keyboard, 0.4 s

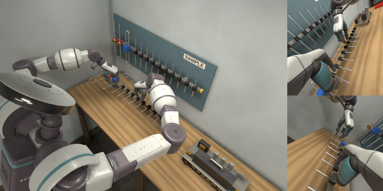R 15 1042 1094, 1 100 1, -68 0 73, 13, tips 21 35 153, 23 82 155, 9 54 93. L -197 1015 1234, 0 100 1, -100 0 -5, 19, tips 21 -31 153, 23 -85 155, 9 -54 93. Base. Camera 1211, 3 68 73, 100 -4 0

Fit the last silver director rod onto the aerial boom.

R> a65 r25 s60 z25 thumb -1 -13 0 index -2 13 0 L> x1
